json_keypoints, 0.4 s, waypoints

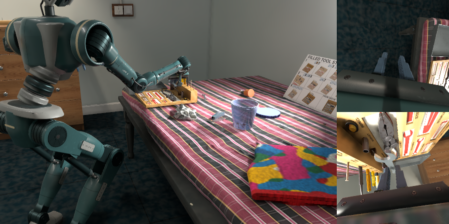R 656 -230 129, 48 58 -66, -77 64 0, 14. L 459 314 182, 34 0 -94, 60 -77 22, 28. Base. Camera -853 -1105 575, 80 48 -34, 52 -86 0
{"right": {"points": [598.3, -299.2, 207.9, 669.1, -240.9, 128.7, 642.7, -218.8, 128.8]}, "left": {"points": [417.7, 313.1, 294.7, 473.5, 294.9, 187.2, 444.4, 332.3, 176.7]}, "base": [0.0, 0.0, 0.000]}

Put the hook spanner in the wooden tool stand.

{"right": {"points": [606.6, -204.9, 167.5, 672.0, -141.6, 88.6, 656.5, -128.7, 88.7]}, "left": {"points": [417.7, 313.2, 294.6, 473.5, 294.9, 187.2, 444.4, 332.3, 176.7]}, "base": [-0.1, -0.2, 0.000]}
